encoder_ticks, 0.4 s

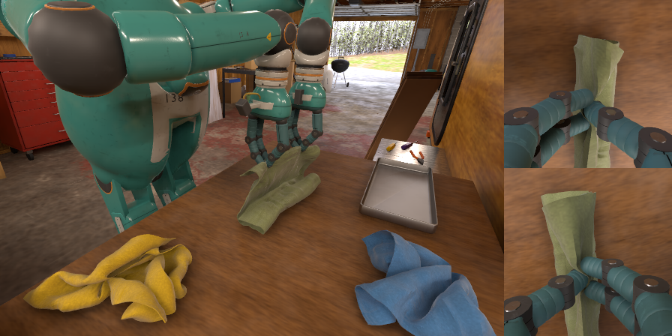R joints 78 37 -62 104 80 -97 -92, 410 -51 925, -1 0 -100, -99 15 1, 0, tips 0 -8 145, 12 2 147, -12 3 146. L joints 110 45 -105 102 -75 62 64, 434 80 924, 0 -1 -100, 99 -15 0, 0, tips 0 5 145, 12 -4 146, -12 -4 146. Torso joints 483. Base. Camera 655 -511 1138, -47 78 -41, 85 53 3
2938,2474,1343,3229,2960,940,999,0,0,-8,145,12,2,147,-12,3,146,3303,2561,849,3209,1190,2754,2774,0,0,5,145,12,-4,146,-12,-4,146,483,0,0,2048

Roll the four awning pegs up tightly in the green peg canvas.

2940,2474,1343,3218,2958,940,991,0,0,19,128,12,-20,134,-12,-17,134,3302,2558,851,3195,1193,2759,2764,0,0,-24,126,12,17,134,-12,18,134,483,0,0,2048
